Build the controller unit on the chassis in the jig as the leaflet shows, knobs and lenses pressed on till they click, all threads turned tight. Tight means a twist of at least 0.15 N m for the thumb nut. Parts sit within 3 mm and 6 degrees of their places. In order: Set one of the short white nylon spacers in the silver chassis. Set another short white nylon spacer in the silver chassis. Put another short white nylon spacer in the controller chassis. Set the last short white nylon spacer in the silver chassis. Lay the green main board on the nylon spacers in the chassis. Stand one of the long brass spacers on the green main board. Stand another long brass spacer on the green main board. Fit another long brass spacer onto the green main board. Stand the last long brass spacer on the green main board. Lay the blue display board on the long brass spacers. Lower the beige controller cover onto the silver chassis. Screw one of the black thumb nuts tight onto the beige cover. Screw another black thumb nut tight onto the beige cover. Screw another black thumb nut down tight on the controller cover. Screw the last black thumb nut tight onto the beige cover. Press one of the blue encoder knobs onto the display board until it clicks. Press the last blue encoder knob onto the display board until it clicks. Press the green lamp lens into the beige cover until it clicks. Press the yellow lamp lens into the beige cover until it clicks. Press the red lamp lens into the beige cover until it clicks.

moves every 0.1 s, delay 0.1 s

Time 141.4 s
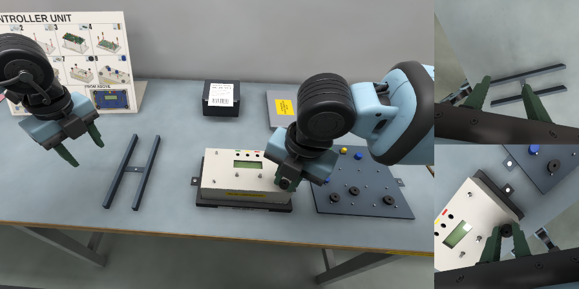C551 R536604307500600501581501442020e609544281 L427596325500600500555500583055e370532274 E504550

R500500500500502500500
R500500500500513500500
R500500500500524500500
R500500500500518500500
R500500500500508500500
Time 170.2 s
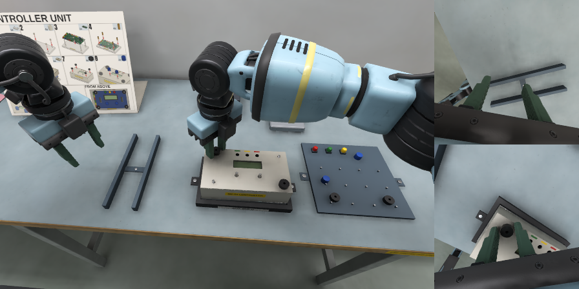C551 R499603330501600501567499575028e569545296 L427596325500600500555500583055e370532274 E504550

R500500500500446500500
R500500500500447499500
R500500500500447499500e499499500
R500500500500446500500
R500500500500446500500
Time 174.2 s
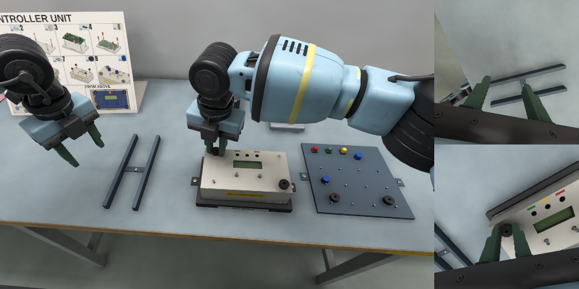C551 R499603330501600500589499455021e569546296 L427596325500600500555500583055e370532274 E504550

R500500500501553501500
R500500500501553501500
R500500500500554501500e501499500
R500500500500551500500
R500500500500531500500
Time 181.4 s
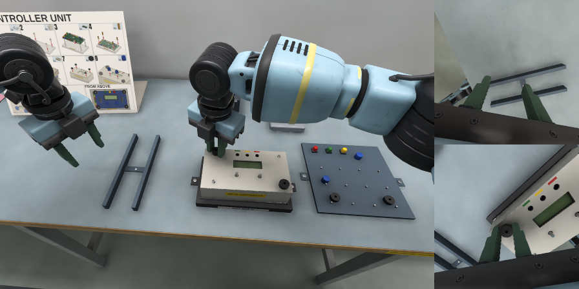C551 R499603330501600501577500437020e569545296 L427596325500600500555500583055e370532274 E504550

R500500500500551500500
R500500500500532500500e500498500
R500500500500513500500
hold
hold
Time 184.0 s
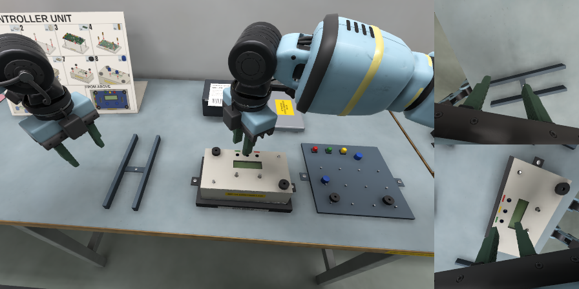C551 R516595326500600501551501414029e584541293 L427596325500600500555500583055e370532274 E504550

R536499492499482500500
R537500492500483499500
R537501491500483499500e532498484
R538502491500482500500e532498482
R538502491500482500500
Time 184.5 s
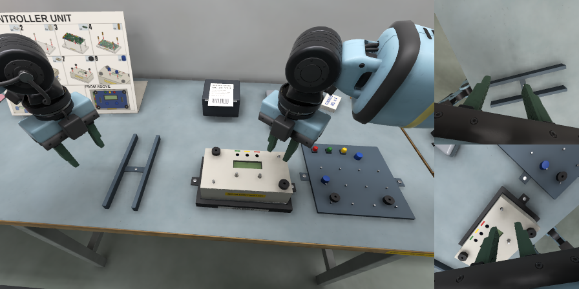C551 R536594321500600501577501436029e603541285 L427596325500600500555500583055e370532274 E504550

R538503491499482500500
R539504491499482499500
R539504491500483499500
R539504491500482500503
R538505491500482500500e524500474
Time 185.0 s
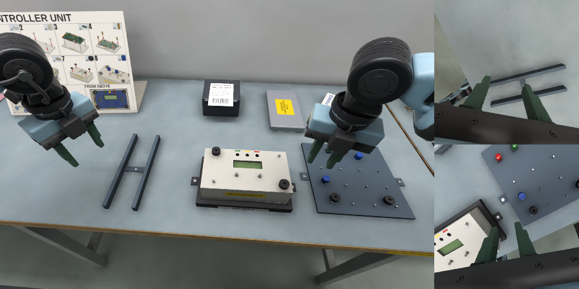C551 R558596316500600501594500466031e619543272 L427596325500600500555500583055e370532274 E504550

R538506492500482500500e523499473
R538507492500482500500e521501473
R537508491500482499500e518503474
R536507491500482499500e516502474
R535509492500482500500e514502475
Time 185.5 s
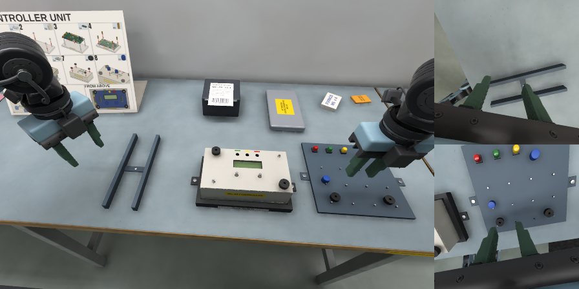C551 R580600311500600500600500504032e634544254 L427596325500600500555500583055e370532274 E504550

R534511492500482500500e513502475
R533511492500482500500
R530511493500483499500
R526512494500483499500
R519511496500486500500
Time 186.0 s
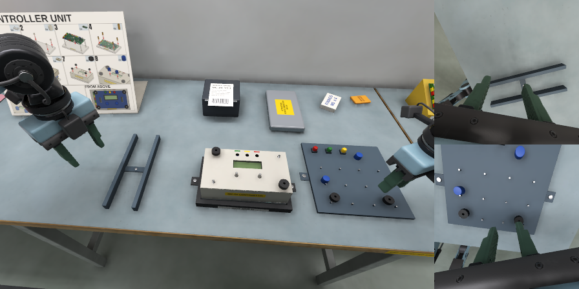C551 R596606307500600500594500533032e639545243 L427596325500600500555500583055e370532274 E504550

R513511497500490500500
R508510498500494500500
R505510499
R503506500
R501502500
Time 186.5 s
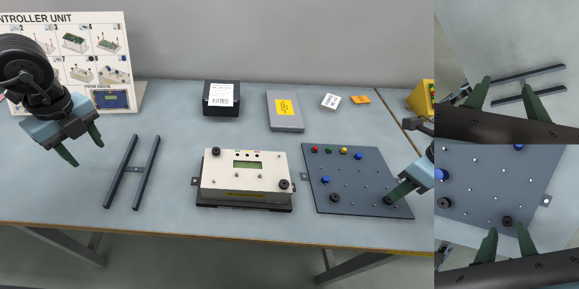C551 R602612305500600500589500546032e640547239 L427596325500600500555500583055e370532274 E504550

hold
hold
R500504500500499499500
R499509500
R499514500
R500517500
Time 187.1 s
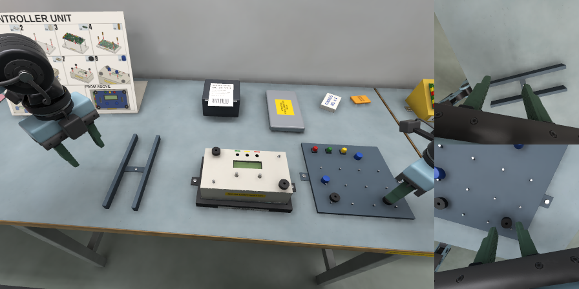C551 R602614305501600500588499547032e640547239 L427596325500600500555500583055e370532274 E504550

R500515500
R500510500
R500506500
R500504500
hold
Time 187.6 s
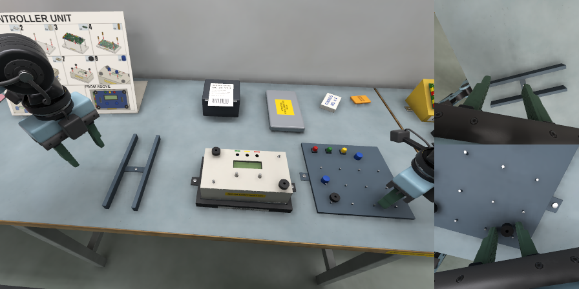C551 R602620305501600500588500547032e640549240 L427596325500600500555500583055e370532274 E504550

hold
R500500500500500500468
hold
hold
hold
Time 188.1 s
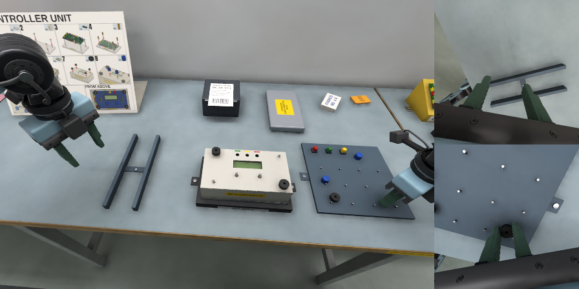C551 R602621305501600500588500547020e640550240 L427596325500600500555500583055e370532274 E504550

R500498500
R500493500
R500488501
R498483501500497500500
R495480501500493500500
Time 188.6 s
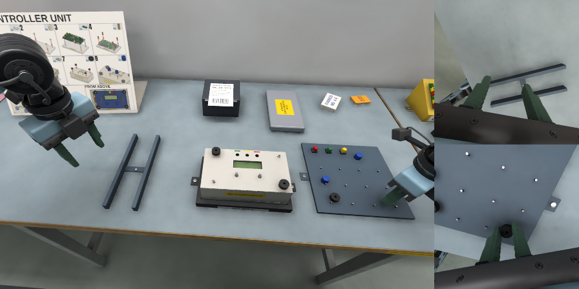C551 R602618306501600500588499547020e640549240 L427596325500600500555500583055e370532274 E504550

R490479503500489500500e498491507
R486480505499485500500
R482482506499482500500
R480484507500482500500
R478486507500482500500
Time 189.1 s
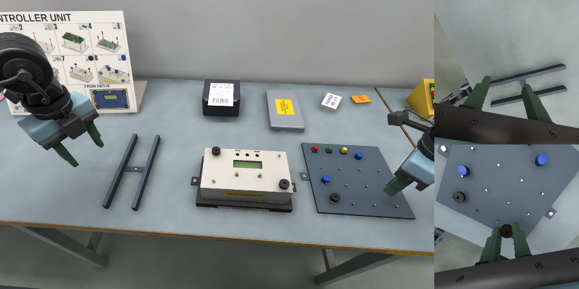C551 R596607307501600499575500566020e639545244 L427596325500600500555500583055e370532274 E504550

R477488507500482500500
R477489508500482500500
R476490509500482500500
R475492509500482500500
R475493508500482500500
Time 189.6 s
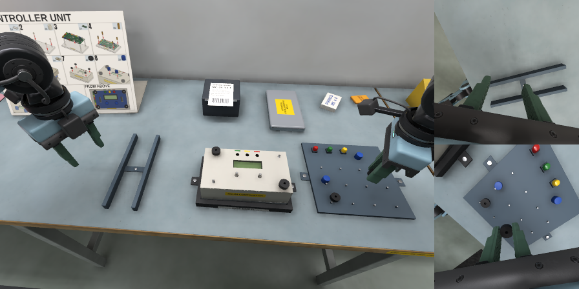C551 R583600312501600500548500588020e634544254 L427596325500600500555500583055e370532274 E504550

R475493508500482500500
R475493508501482500500e486495519
R475495509500482500500e485495519
R475496509500482500500e483497520
R474497508500482500500e483498519
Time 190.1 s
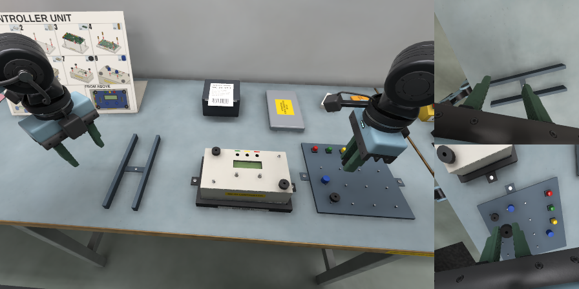C551 R569597317501600500515500599020e626542265 L427596325500600500555500583055e370532274 E504550

R475497508500482500500
R475497508500482500500
R476498508501482501500
R476499508501482501500
R476499508500482500500
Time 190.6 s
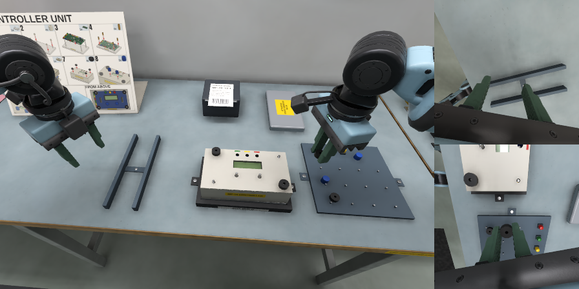C551 R555595321501600501480500598020e617542275 L427597325500600500555500583055e371532274 E504550

R477500508500482499500
R478502507500482500500
R480503506500482500500
R482504506500483500500e485498510
R486504505500486500500
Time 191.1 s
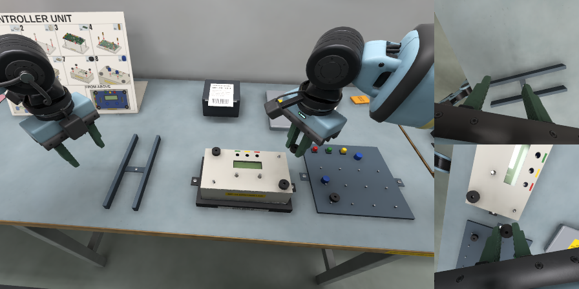C551 R543596325501600501447500585020e607543282 L427597325500600500555500583055e371532274 E504550

R491504503501489500500
R494507502501493500500
R496510501500497500500
R498506501
hold
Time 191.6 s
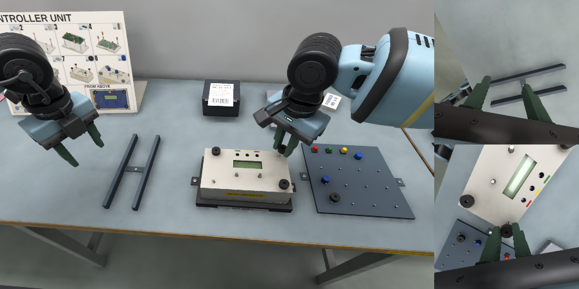C551 R538599327501600501433500574020e603543285 L427596325500600500555500583055e370532274 E504550

hold
R500503500
R500506500
R500507500
R500507500
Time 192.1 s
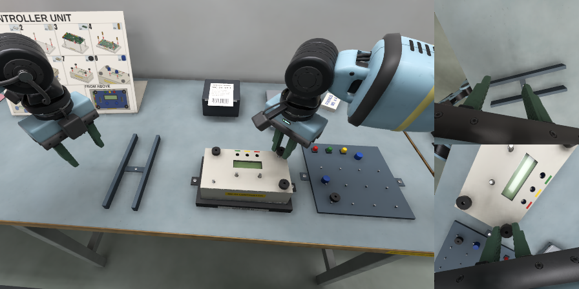C551 R538601327501600501433500574020e603544285 L427596325500600500555500583055e370532274 E504550

R500506500
R499505500
R499503500
R500502500
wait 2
R500502500500522500500
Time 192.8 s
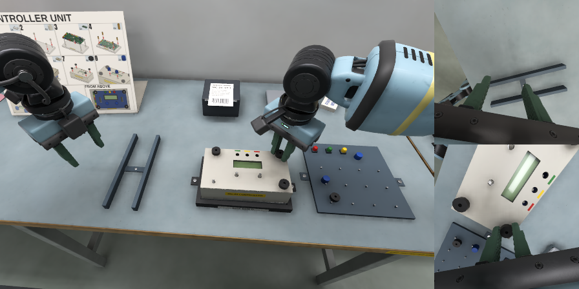C551 R537603327501600501433500574020e602545285 L427596325500600500555500583055e370532274 E504550

R500502500500545501500e500501500
R500502500500553501500
R500502500500554501500
R500502500500554501500e500502500
R500502500500554501500
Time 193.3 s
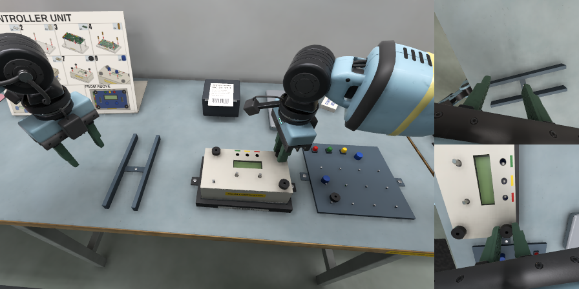C551 R537603327501600501500499600020e602546285 L427596325500600500555500583055e370532274 E504550

R500502500500554501500
R500502500500554500500e500501500
R500502500500555500500
R500502500500554501500
R500502500500553501500e501502499
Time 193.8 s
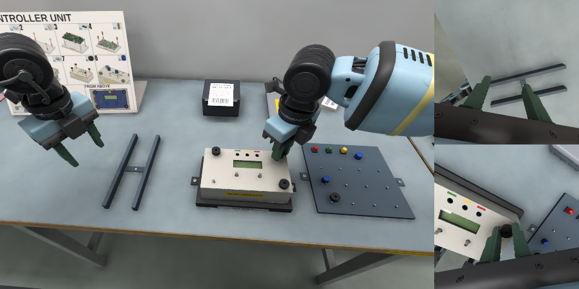C551 R537603327501600500585499552020e602547285 L427596325500600500555500583055e370532274 E504550

R500502500500554500500
R500502500500555500500
R500501500500554501500e500503500
R500501500500553501500
R500501500500554501500
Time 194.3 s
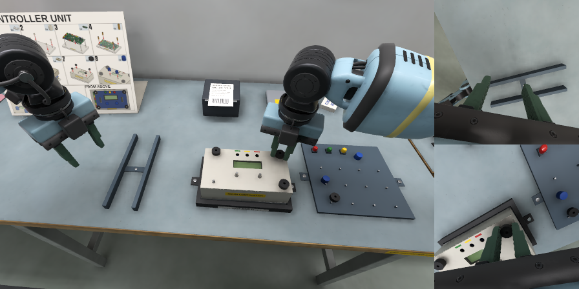C551 R537603327501600500589500455020e602548285 L427596325500600500555500583055e370532274 E504550

R500501500501554501500e500501500
R500501500501554500500
R500501500500553501500
R500501500500549501500e501502499
R500501500500531500500
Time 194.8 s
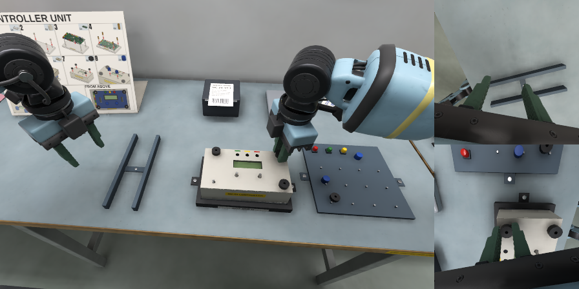C551 R537603327501600501508501400020e602550285 L427596325500600500555500583055e370532274 E504550

R500501500500511500500
hold
hold
R500501500501499500510
R500501500501494500509
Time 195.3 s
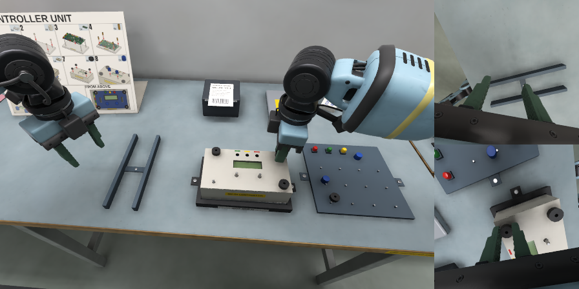C551 R537604327501600501480501402020e602550285 L427596325500600500555500583055e370532274 E504550

R500501500500475500500
R500500500500456500500
R500500500500448500500e501496500
R500500500500447499500
R500499500500446499500
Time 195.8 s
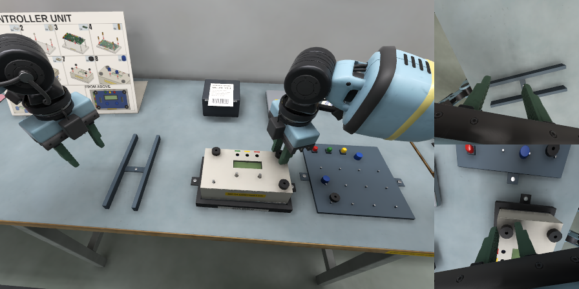C551 R537604327500600501535501406029e603549285 L427596325500600500555500583055e370532274 E504550

R500499500500446500500
R500500500500447500500e499496501
R500500500500447499500
R500500500500447499500
R500501500499446499500
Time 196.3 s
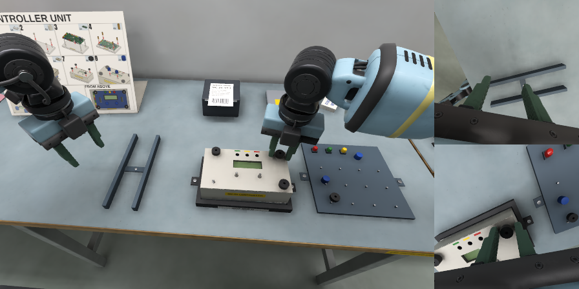C551 R537604327501600501600499492029e603548285 L427596325500600500555500583055e370532274 E504550

R500500500499446500500e499496501
R500500500500446500500
R500500500500446500500
R500500500500447499500e500497500
R500500500500447499500
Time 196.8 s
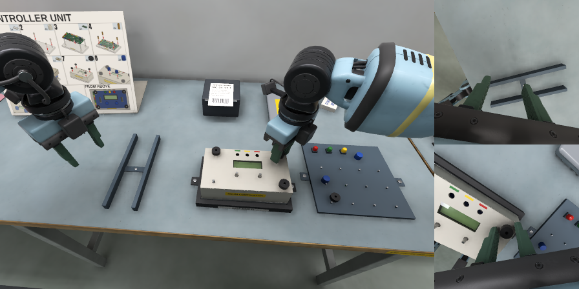C551 R537604327501600500566499575029e602547285 L427596325500600500555500583055e370532274 E504550

R500499500500446500500
R500500500500446500500e500498500
R500500500500446500500
R500500500500447500500
R500501500500446499500e500498500
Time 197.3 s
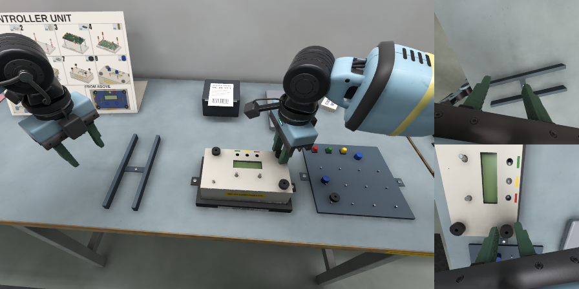C551 R537604327501600501471500596029e602546285 L427596325500600500555500583055e370532274 E504550

R500500500500446499500
R500500500500446500500
R500500500500446500500e502498499
R500500500500447500500
R500500500500447500500
